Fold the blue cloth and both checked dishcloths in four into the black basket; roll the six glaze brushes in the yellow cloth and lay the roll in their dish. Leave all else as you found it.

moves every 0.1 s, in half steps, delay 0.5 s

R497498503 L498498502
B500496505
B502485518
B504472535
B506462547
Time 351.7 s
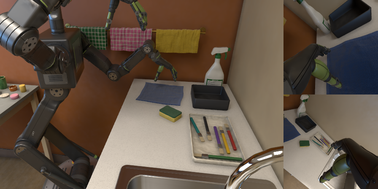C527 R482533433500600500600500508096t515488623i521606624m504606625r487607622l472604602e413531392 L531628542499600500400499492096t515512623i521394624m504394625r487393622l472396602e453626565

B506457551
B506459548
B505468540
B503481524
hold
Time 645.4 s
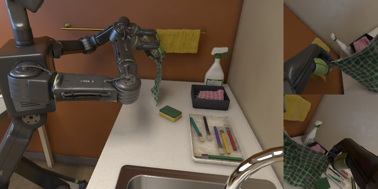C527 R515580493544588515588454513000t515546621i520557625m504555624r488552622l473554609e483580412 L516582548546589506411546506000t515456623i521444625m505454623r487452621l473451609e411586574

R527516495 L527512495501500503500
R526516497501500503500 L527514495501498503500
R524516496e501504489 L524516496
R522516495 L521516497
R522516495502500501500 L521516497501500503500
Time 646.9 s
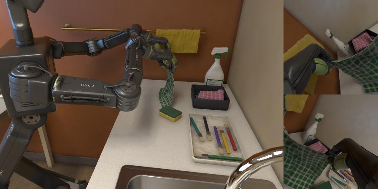C527 R531593493540591515590458513000t515546621i520557625m504555624r488552622l473554609e483585409 L532594547542591506409542505000t515456623i521444625m505454623r487452621l473451609e421587567

R520520496 L521518497
R520522496 L521520499
R520522496 L519520498
R521520499 L519520498
R519520498 L520520496
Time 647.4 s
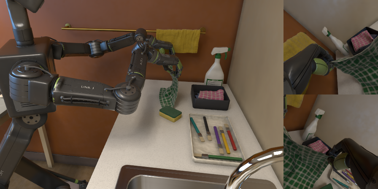C527 R537599493538591515590460513000t515546621i520557625m504555624r488552622l473554609e483587409 L539600547541591507409540506000t515456623i521444625m505454623r487452621l473451609e426588563

R517522497 L519522498
R517522497 L517520497
R510512498 L508512497
hold
L496496498500500500500
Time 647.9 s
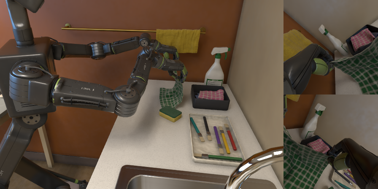C527 R543605493538591515591460513000t515546621i520557625m504555624r488552622l473554609e482590409 L544606547541591507409541506000t515456623i521444625m505454623r487452621l473451609e429590558

L496496498
hold
hold
R494504499496504500500 L492504498497500501500
R487516500490508497500 L483514498496502500500
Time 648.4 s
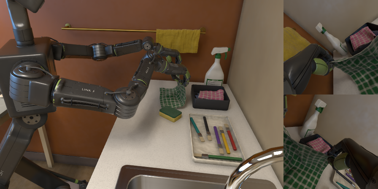C527 R547609492538591515591460513000t515546621i520557625m504555624r488552622l473554609e482592409 L548611547541591507409541506000t515456623i521444625m505454623r487452621l473451609e432590555

R479522501488510497500e498500519 L476518499496502500500
R478522500490510497500 L472516498496502500500
R476516499494506499500 L472514498
R472516498 L470514497
R471514495 L470514499
R472514493 L470512497
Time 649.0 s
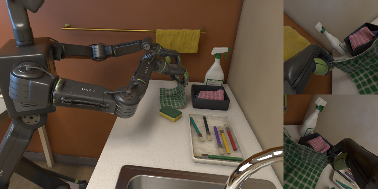C527 R545611492539591511591459512000t515546621i520557625m504555624r488552622l473554609e481592411 L547612547541591505409540505000t515456623i521444625m505454623r487452621l473451609e431592556

R475514497 L472514498
R475518497 L474518499
R477520498 L477520498
R477520498 L477520498
R477522498 L477522498e481508511
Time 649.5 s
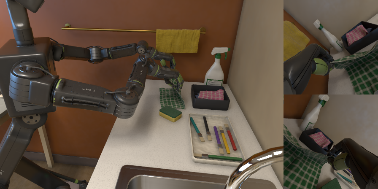C527 R539617492541591504591459510000t515546621i520557625m504555624r488552622l473554609e481595412 L539617547541591503409540505000t515456623i521444625m505454623r487452621l473451609e424597561

R479522497 L479524497
R481522498 L481524498
R483524498 L483524498
R485524499 L485526499
R486524498e497508501 L486526498
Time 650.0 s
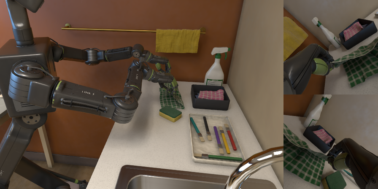C527 R532622492540591504591459510000t515546621i520557625m504555624r488552622l473554609e479599411 L533623547541591503409540505000t515456623i521444625m505454623r487452621l473451609e418601564

R486524498 L487526496
R486524498 L488526497
R490518497 L492520498
hold
hold
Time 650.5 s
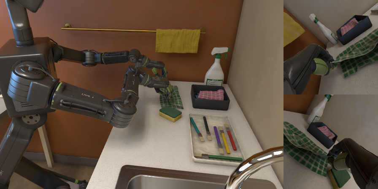C527 R528629492540591504591459510000t515546621i520557625m504555624r488552622l473554609e478603410 L528630547540591503409540505000t515456623i521444625m505454623r487452621l473451609e413604566

R499498497 L497498496
R499500497500500496500 L497502496500500496500
R498504499502500492500 L496506498500500491500
R498506499503500490500 L496508498500500491500
R498504499501500489500 L496510498500500491500
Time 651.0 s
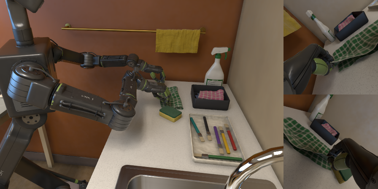C527 R525635492540591504591459510000t515546621i520557625m504555624r488552622l473554609e477606410 L526636547540591502409540505000t515456623i521444625m505454623r487452621l473451609e411608567

R499504497500500491500 L497508496500500491500
R499506497502500492500 L497508496500500491500
L497504496
hold
hold
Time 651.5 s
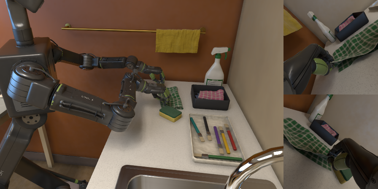C527 R525636492545589505589455510000t515546621i520557625m504555624r488552622l473554609e476607409 L525638547545589502411545505000t515456623i521444625m505454623r487452621l473451609e409610566

hold
hold
hold
hold
hold
Rt502510495i500489496m501498499r500501500l500501500 Lt502486494i500510496m500501499r500499501l499498501
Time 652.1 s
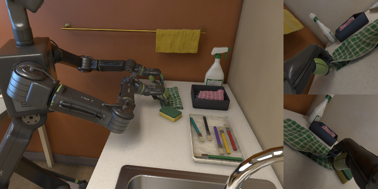C527 R526637492550587506586450510000t515546621i520557625m504555624r488552622l473554609e476608409 L525640547550587502413550505000t515456623i521444625m505454623r487452621l473451609e407613566

Rt501499500i500497499m501503501r500507500l499506500 Lt501498498i500502498m499492501r499492501l499493501
Rt500486503i500506500m500509502r500508500l499510500 Lt500511501i500493500m499482503r499483502l499486501
Rt500482503i500509500m500510501r500511500l500511500 Lt500517502i500491500m500486502r500487500l500485500
Rt500483503i500510501m500507501r500509500l500508500 Lt500518503i500491501m500486501r501492499l500491499
Rt500492501i500505500 Lt500509501m500494499r501495499l501494499
Ri500501500l500502500 Lt500502500i500499500m500497500
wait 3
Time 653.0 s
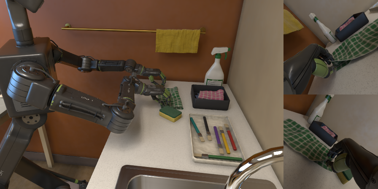C527 R526637492550587506586450510016t515532624i521563625m504564625r488562621l472565609e476608409 L525640546550587502413550505015t515468624i521437625m504438626r487438622l472436610e407613566

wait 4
R487492500t500499500i500501500m500502500r500501500l500502500 L487490500501500498500t500501500i500499500m500499500r500499500l500498500
R473486500t500496500i500504500m500504500r500504500l500504500 L475484501t500504500i500496500m500496500r500496500l500496500
R469480500500498500500 L471480501
R469476500 L471476500
R474474499e505488504 L477472498
R481472498 L479470497
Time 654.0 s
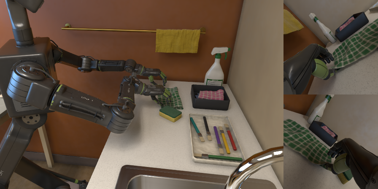C527 R525637492550587505586450509023t515527624i521566625m504566626r488566621l472568609e476608409 L525640547550587502413550505023t515472624i521434625m504434625r488434622l473432609e407613566

R491472496499496502500 L487470494498498499500
R496472494500490504500 L495470493
R500470491499488506500 L495468491497498501500
R498470490498488508500 L495464491497496501500
R498470490498486508500 L495466491498494499500
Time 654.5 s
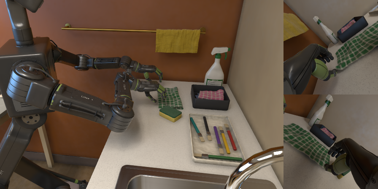C527 R518631493550587506586450510031t515524624i521570625m504570626r487570622l473572609e476607410 L518634547551586502414550505031t515476624i521430625m504430625r488430622l473428609e401612569

R498468490499486506500 L495466491498496499500
R498468490499488506500 L497464492497496501500
R499470488498488508500e510476480 L498462490497496501500
R500468487498486508500 L497462488498496499500e513486502
R500470487499488506500 L496466489498496499500
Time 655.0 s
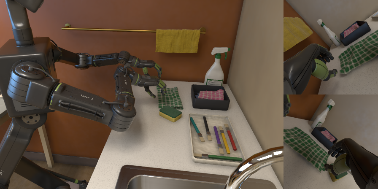C527 R517624492544589509587455519031t515523624i521570625m504570626r487570622l473572609e478603406 L517626546550586502414550502031t515476624i521430625m504430625r488430622l473428609e401610571

R500480491499492502500 L496476494
R497494496
R498498499500500500500
R498498499
L499498497
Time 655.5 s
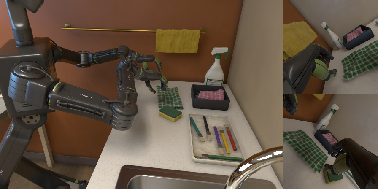C527 R517616489536592513587461531031t515523624i521570625m504570626r487570622l473572609e480598400 L516616544551586502414551497031t515476624i521430625m504430625r488430622l473428609e403608571

hold
R498498495499494502500t500489500i500511500m500511500r500511500l500512500 L499482493501498498500t500506500i500494500m500494500r500494500l500493500
R501500489497486505500t500482500i500519500m500517500r500518500l500517500 L500454487502494496500
R502502486497480507500t500484500m500516500r500516500 L503436479500490496500t500505500
R502502486495476506500 L505432476500490496500
R502502486494476508500l500502499 L503434475503490495500
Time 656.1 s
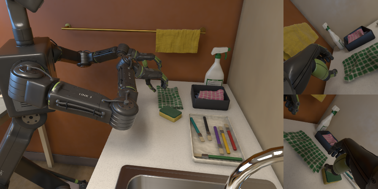C527 R517615489536593513586462533031t515523624i521570625m504570626r487570622l473572609e480596398 L516615543550586502414550496031t515476624i521430625m504430625r488430622l473428609e404607571

R504502487494476508500 L501436474503490495500
R503502490497476507500 L502438472501490494500
R503502490497476507500 L503438470501490494500
R501502489495476506500 L501440470503490495500
R501502489494476508500l499504499 L502442468503490495500e542472478
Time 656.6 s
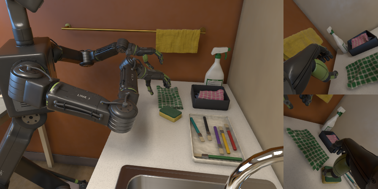C527 R517615487530594515583466544065t515507625i521588625m504586626r487588622l472589609e480595392 L517605541552585505415553492042t515482624i521425625m504424625r488424622l473421609e409605569

R502504492494478508500 L503444466500490496500e540470477
R502502492495478506500 L502444468500490496500
R501502494495476506500 L502446468501490494500
R501504494495478506500 L501450465503490495500
R500502496496480505500 L503452461502490496500
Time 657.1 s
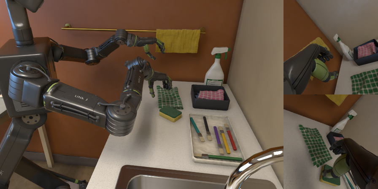C527 R518617484519597515572476565068t515505624i521589625m504588626r487589622l473587610e480592386 L519586533556582512420558484043t515482624i521424625m504424625r488424622l473421609e419600564

R500502496494480504500 L502450459501490498500
R500504496495480502500 L502450459501490498500
R500504496495480502500 L501454456502490496500
R502502496495480502500 L501456452502490496500
R501502498495480502500 L502454450502488496500
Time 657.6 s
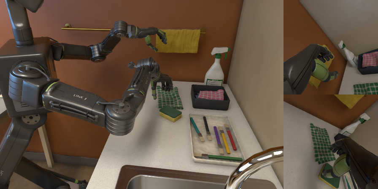C527 R518619482509599512557485581068t515505624i521589625m504588626r487589622l472591609e480590384 L520572524559579518425562477043t515482624i521424625m504424625r488424622l473421609e430592556

R499502497495480502500 L502456450502488496500
R499502497495480502500 L501458447501490498500e524454450
R499502497495480502500e506492516 L500460445501490498500
R498504499494480504500 L500460445502490496500
R500502500495480502500 L501460443500490496500e514454443
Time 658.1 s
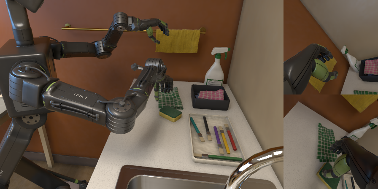C527 R519620481505600509541490591068t515505624i521589625m504588626r487589622l472591609e480589385 L522559512558577525429564471043t515482624i521424625m504424625r488424622l473421609e440582544

R500504500495480502500 L500464440501490498500e507440444
R499502502495486502500 L499472455501492498500e502446459
L496488480501496498500
L496492500
hold
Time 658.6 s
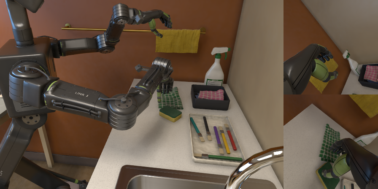C527 R520621480501600504522496597068t515505624i521589625m504588626r487589622l472591609e481588388 L523548498557575532434566464043t515482624i521424625m504424625r488424622l473421609e447570529

hold
hold
hold
R496498500 L495498502
R495498502
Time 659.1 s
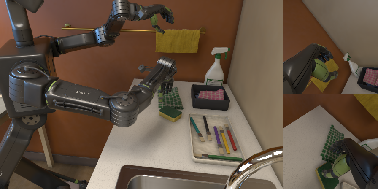C527 R520622480499600500512500599068t515505624i521589625m504588626r487589622l472591609e482587392 L523542488556574536437567461043t515482624i521424625m504424625r488424622l473421609e448560520

hold
hold
hold
hold
B507505503
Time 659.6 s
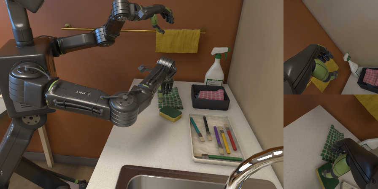C527 R520622480499600500513500599068t515505624i521589625m504588626r487589622l472591609e482587391 L523542488557574536437567461043t515482624i521424625m504424625r488424622l473421609e448560520

B519514508
B530523513
L509506522 B537529517
B540531518
B537529516
B529523512
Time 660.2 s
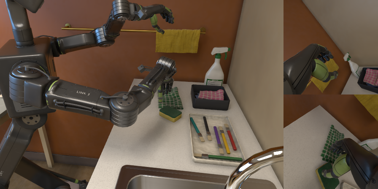C527 R520622480500600501512499599068t515505624i521589625m504588626r487589622l472591609e483587393 L523542489557574536437567461043t515482624i521424625m504424625r488424622l473421609e449560522

L484490480501500498500 B517513507
hold
L491492483
hold
hold
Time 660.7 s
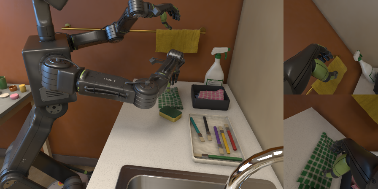C527 R533623512499600500506500600068t515505624i521589625m504588626r487589622l472591609e500587420 L536544522554575539439566457043t515482624i521424625m504424625r488424622l473421609e458561547

hold
hold
hold
hold
hold
